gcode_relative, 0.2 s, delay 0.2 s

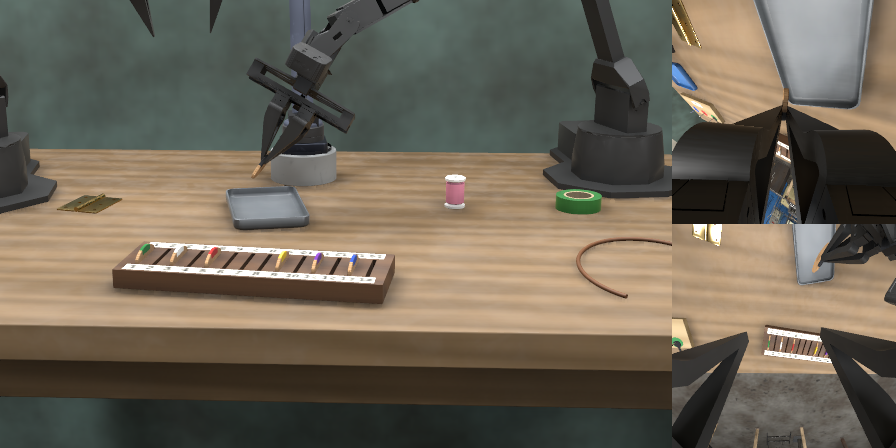R 306 -162 1070, -1 6 -100, 1 100 6, 66. L 222 -61 890, 25 -53 -81, 29 84 -46, 3. Camera 1660 -96 1223, -95 8 -29, 9 100 0

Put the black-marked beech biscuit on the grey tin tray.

T2 G91 G1 X0.0 Y1.0 Z-15.1 A-0.9 B0.9 C-0.3 S0.2
